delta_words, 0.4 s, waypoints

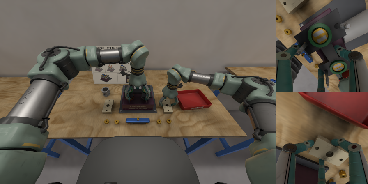R 195 511 400, 0 100 0, 1 0 -100, 57, tips 0 -33 146, 33 19 146, -35 19 146. L -2 395 375, 0 100 0, -1 0 100, 92, tips 0 45 150, 49 -32 147, -49 -32 148. Base. Head 0 45. Camera 531, 0 71 70, 100 0 0

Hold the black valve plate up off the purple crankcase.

R up 14 tipaway 0 open 11t500492500i506503500m494504500 L up 41 tipaway 0 close 15t500482497i499507500m504510500 B500500500 E501499
